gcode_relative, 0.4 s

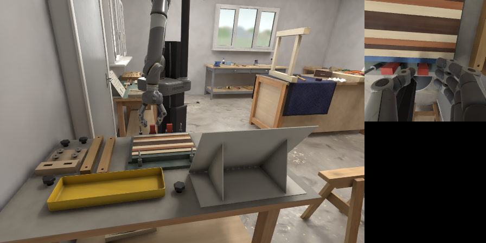R 311 266 958, 9 3 -100, 81 -59 6, 48, tips 0 -37 176, 30 34 178, 0 35 178, -30 34 178. Base. Camera 908 1037 1353, -69 -62 -37, -68 73 3

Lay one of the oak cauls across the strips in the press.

G91 G1 X88.6 Y-1.7 Z13.6 A-1.1 B1.2 C0.6 S48.8
M100 (ring) 0.0 0.8 1.1
